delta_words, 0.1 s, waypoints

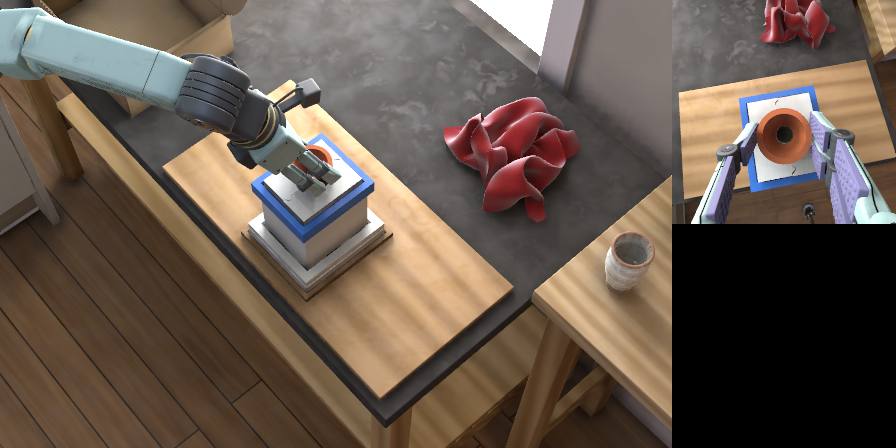R -64 1164 791, 39 89 23, 50 1 -87, 54. Camera 1365, -2 86 51, 100 3 0

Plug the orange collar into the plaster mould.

R down 10 near 1 tipaway 0 close 11
